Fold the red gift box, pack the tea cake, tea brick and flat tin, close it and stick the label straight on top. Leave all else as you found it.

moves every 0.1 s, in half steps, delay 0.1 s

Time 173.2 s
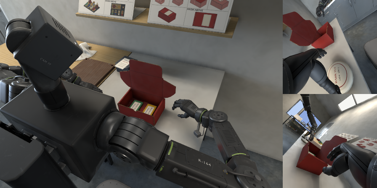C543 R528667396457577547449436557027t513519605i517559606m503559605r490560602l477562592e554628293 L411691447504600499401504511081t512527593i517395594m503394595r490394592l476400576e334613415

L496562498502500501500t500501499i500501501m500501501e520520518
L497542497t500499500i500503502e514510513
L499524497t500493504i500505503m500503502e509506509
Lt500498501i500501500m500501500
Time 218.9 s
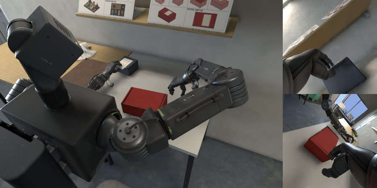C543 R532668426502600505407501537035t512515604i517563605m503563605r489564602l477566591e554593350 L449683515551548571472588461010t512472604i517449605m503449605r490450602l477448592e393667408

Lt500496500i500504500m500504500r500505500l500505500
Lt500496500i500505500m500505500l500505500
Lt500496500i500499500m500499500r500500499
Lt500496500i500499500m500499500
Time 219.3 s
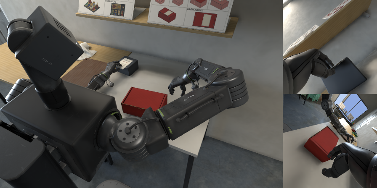C543 R532668426502600505407500537035t512515604i517563605m503563605r489564602l477566591e554593350 L449682515551548571472588461003t513468605i517452606m503452606r489454603l477455592e393667408

Lt500497499i500503499m500502499r500502499l500502500
Lt501494497i500507498m500505499r500501500
Lt501491496i500510497m501506498r500502499
Lt501490496r501502499
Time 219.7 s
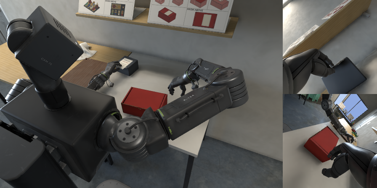C543 R532668426502600505407500537035t512515604i517563605m503563605r489564602l477566591e554593351 L449682515551548571472588461001t513466604i518453606m503452606r489454602l477457592e393667408

hold
Lm500505498
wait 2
L499500497t501492497
L499490497
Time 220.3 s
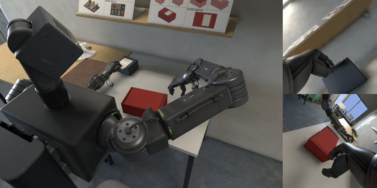C543 R532668426502600505407500537035t512515604i517563605m503563605r489564602l477566591e554593351 L449682515551548571473588461000t513465603i518453605m503452605r490454602l477457592e393667408

L499478497
L498464499
L500452500
L503442503l500501500
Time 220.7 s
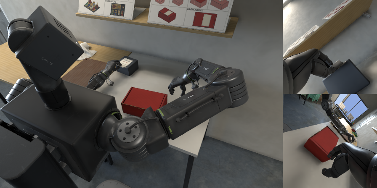C543 R532668426502600505407501537035t512515604i517563605m503563605r489564602l477566591e554593350 L449679516551548571472588460000t513464603i518455605m503454605r490455602l477457592e391667409

L506434507
L509422513500500500500
L512414517
L509414513
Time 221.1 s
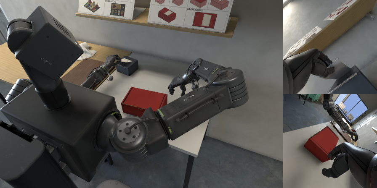C543 R532668426502600505407501537035t512515604i517563605m503563605r489564602l477566591e554593350 L450669517551548571472588460000t513464603i518455605m503454605r490455601l477458592e387665411

L504424506
L500446500
L499470497
hold
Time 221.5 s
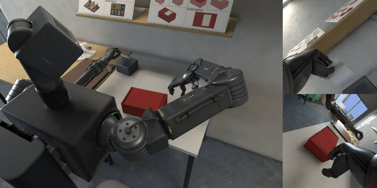C543 R532668426502600505407501537035t512515604i517563605m503563605r489564602l477566591e554593350 L451658518551549571472587460000t513464603i518455605m503454605r490455601l477458592e382660416

hold
hold
hold
hold
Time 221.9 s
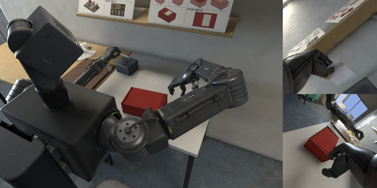C543 R532668426502600505407501537035t512515604i517563605m503563605r489564602l477566591e554593350 L451658518551548571472587460000t513464603i518455605m503454605r490455601l477458592e382660416

hold
L497496497
L497494497
hold
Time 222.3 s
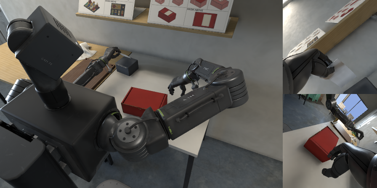C543 R532668426502600505407501537035t512515604i517563605m503563605r489564602l477566591e554593350 L451657518551548571472588460000t513464603i518455605m503454605r490455601l477458592e382660416

L499496497
hold
hold
L517500459500498500500
L534500421500494500500
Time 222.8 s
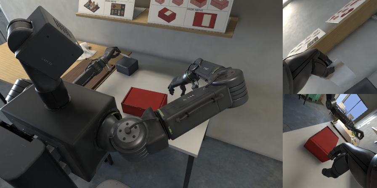C543 R532668426502600505407501537035t512515604i517563605m503563605r489564602l477566591e554593350 L452657517551548571472588460000t513464603i518455605m503454605r490455601l477458592e381661416

L550502387500492500500
L556500374500490500500e525558417
L559500371500490500500e535556410
L559500371500490500500e543552406
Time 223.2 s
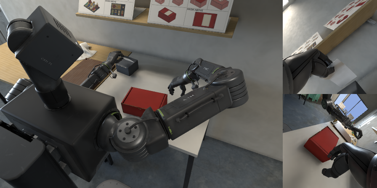C543 R532668426502600505407501537035t512515604i517563605m503563605r489564602l477566591e554593350 L460658500547549573474587459000t513464603i518455605m503454605r490455601l477458592e384669404

L560502369500490500500e551548398
L558502368500490500500e559544391
L558500368500490500500t501494498m500504498e558536393
L558500368500490500500e547526403
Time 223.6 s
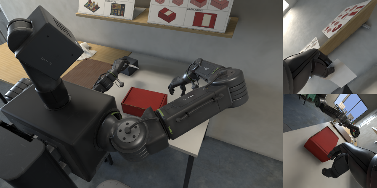C543 R532668426502600505407500537035t512515604i517563605m503563605r489564602l477566591e554593351 L469658480543549576476587457000t513464603i518455605m503454605r490455601l477458592e391676388

L558500370500490500500e531516422
L560500369501490498500e518510442
L559500371501490498500e510506465
L560500369503490499500e505502485
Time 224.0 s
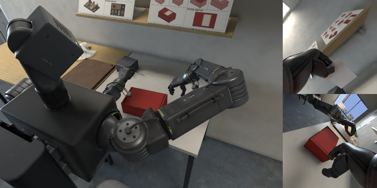C543 R532668426502600505407500537035t512515604i517563605m503563605r489564602l477566591e554593351 L479658461539549578478587456000t513464603i518455605m503455605r490455601l477458592e395679377

L558500368503490499500e509500500
L558502368501490498500e516498512
L558502368500490500500e531498505
L555504376500490500500e542498484
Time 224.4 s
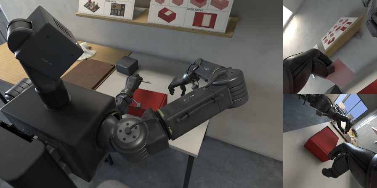C543 R532668426502600505407500537035t512515604i517563605m503563605r489564602l477566591e554593351 L488659441534549580481587455000t513464603i518455605m503455605r490455601l477458592e397679377

L540502408
L523500445
hold
hold
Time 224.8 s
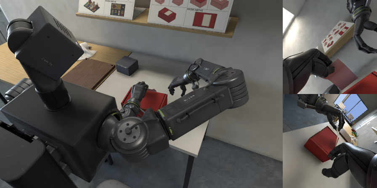C543 R533668426502600505407500537035t512515604i517563605m503563605r489564602l477566591e554593351 L494659430532548582482588455000t513464603i518455605m503455605r490455601l477458592e402678374

hold
hold
hold
hold
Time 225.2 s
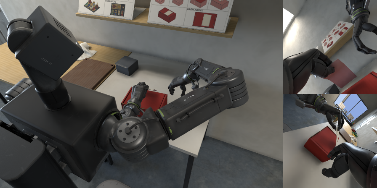C543 R532668426502600505407500537035t512515604i517563605m503563605r489564602l477566591e554593351 L494659430532549581482587455000t513464603i518455605m503455605r490455601l477458592e402678374

hold
L497500501i499507497
hold
hold
L496500498
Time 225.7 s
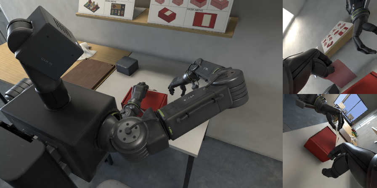C543 R532668426502600505407500537035t512515604i517563605m503563605r489564602l477566591e554593351 L494659430532549581482587455000t513464603i518455605m503455605r490455601l477458592e402678374

hold
hold
L499506497
L501512498501500503500
L502520496
